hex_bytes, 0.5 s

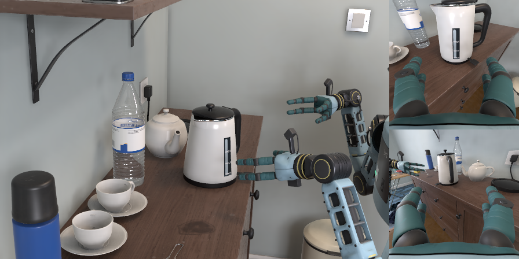R 385 497 1649, -83 7 -56, -55 5 83, 112, tips 19 -66 131, 19 66 131, -19 66 131, -19 -66 131. L 186 513 1214, -60 30 74, 78 4 62, 112, tips 19 66 131, 19 -66 131, -19 -66 131, -19 66 131. Camera 626, 1 33 94, 100 -3 0

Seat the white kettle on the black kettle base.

9767F7A7A8A056C7773E48008E77F88007327F98007327F98008CE7F9800800800800800800000800800800800800800800800800800800800
